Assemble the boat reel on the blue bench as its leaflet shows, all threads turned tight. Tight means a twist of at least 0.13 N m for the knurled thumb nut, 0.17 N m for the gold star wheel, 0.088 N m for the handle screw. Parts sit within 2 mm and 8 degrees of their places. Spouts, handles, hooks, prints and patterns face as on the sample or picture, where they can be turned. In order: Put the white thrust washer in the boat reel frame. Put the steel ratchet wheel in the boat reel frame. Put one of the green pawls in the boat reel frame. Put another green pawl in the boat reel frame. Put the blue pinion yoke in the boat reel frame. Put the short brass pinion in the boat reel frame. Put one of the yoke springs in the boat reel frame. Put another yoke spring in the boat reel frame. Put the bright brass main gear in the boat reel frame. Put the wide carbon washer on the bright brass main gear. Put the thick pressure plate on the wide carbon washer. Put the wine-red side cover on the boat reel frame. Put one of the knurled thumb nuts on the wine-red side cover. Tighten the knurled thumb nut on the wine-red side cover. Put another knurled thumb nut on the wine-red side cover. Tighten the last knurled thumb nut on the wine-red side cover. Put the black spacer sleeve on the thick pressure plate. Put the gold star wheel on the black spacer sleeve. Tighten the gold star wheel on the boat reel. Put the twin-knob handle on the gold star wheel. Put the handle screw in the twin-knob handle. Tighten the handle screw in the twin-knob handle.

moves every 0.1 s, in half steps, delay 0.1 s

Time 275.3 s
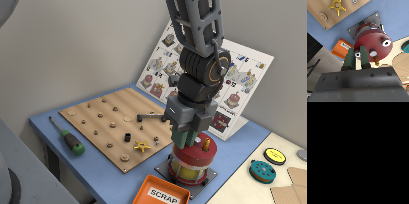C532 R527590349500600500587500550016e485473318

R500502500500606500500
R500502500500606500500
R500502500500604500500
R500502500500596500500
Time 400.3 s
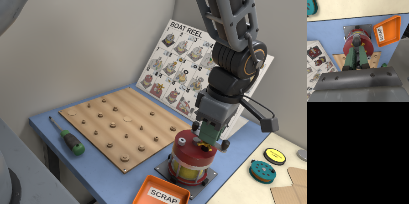C532 R541585348500600500440500420012e489475316

R500500500500508500500
R500500500500546500500
R500500500500586500500
R500500502500602500500
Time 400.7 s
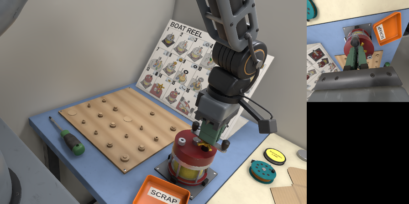C532 R541585347500600500429500430008e489475316

R500500502500606500500
R500500502500608500500
R500500502500606500500
R502500502500606500500
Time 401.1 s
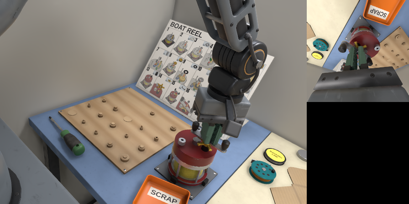C532 R541585347500600500400500502008e489475316

R502500502500606500500
R502500502500608500500
R502500502500608500500
R502500502500606498500
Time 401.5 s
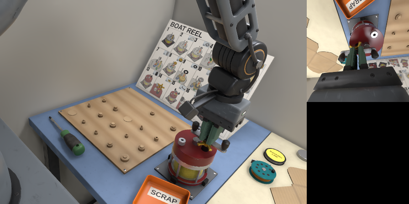C532 R541585347500600499432500573008e489475316

R502500502500606498500
R502500502500608498500
R502500502500608500500
R502500500502606500500
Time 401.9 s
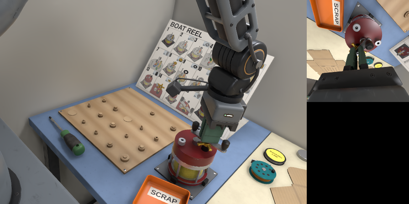C532 R541585348500600499507501600008e489475316

R502500500502602498500
R500500500500478500500
hold
hold
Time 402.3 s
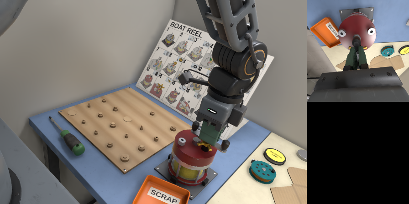C532 R541585347500600500547500588009e489475316

hold
hold
R498500500500520500500
R498500500500538500500
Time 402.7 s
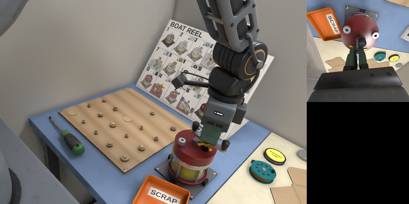C532 R541585347500600500536500593009e489475316

R498500500500546500500
R498500500498546500500
R500500500500530500500
hold
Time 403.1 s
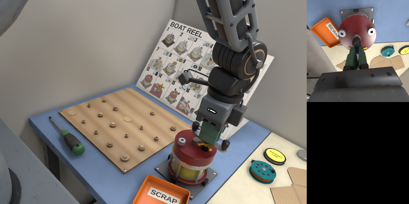C532 R541585347500600499562501578009e489475316

hold
R500500500500502500510
R500500500500500500507
hold
hold
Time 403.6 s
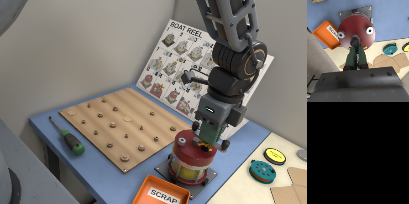C532 R541585347500600499566500575009e489475316

hold
hold
hold
hold
R500492500
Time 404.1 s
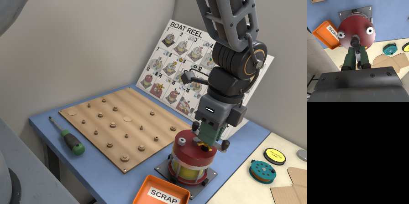C532 R541585347500600500565500576016e489475316

R500484500
R500468500
R500454500
R500442500
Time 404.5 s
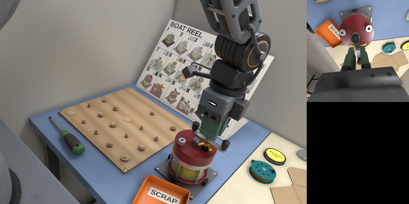C532 R541579348500600500565500576016e487474315

R500436500500500500540
R500440500500500500540
R500450500500500502540
R500464502500500502540
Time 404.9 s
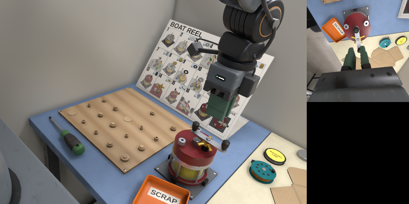C532 R541566347500600500565500576016e482469311

R500478502500500500540
R500490500
hold
hold
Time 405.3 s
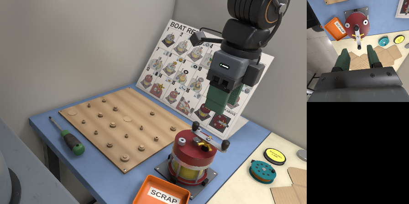C532 R541562348500600500565500576052e480467310

R500500500
hold
hold
hold
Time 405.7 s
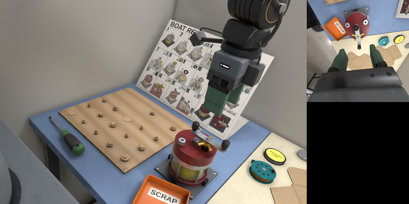C532 R541562348500600500565501576060e480467310

hold
hold
hold
hold
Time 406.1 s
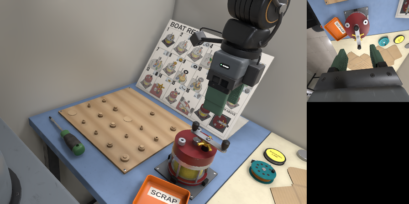C532 R541562348500600500565501576060e480467310

done
